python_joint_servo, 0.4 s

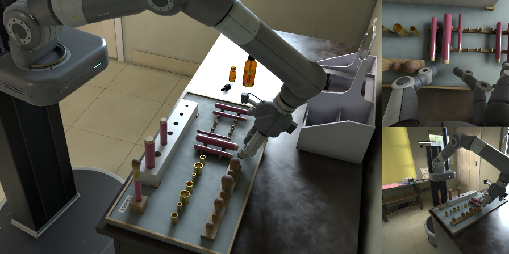R joints -9 62 14 67 -37 93 -105, 608 180 48, -42 -8 -91, -17 99 -1, 37, tips 0 -31 175, 30 125 157, 0 29 178, -30 125 157. Torso joints 719. Base. Camera 893 -697 865, -36 68 -64, 87 49 3
arm.servo_j([-0.161, 1.077, 0.242, 1.165, -0.640, 1.618, -1.833])
arm.gripper.move(0.037)
arm.move_thumb(0.000, -0.031, 0.175)
arm.move_index(0.030, 0.125, 0.157)
arm.move_middle(0.000, 0.029, 0.178)
arm.move_ring(-0.030, 0.125, 0.157)
torso.move(0.719)
base.move(0.000, 0.000, 0.000)

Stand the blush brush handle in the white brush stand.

arm.servo_j([-0.155, 1.069, 0.246, 1.209, -0.626, 1.572, -1.808])
arm.move_ring(-0.030, 0.124, 0.158)
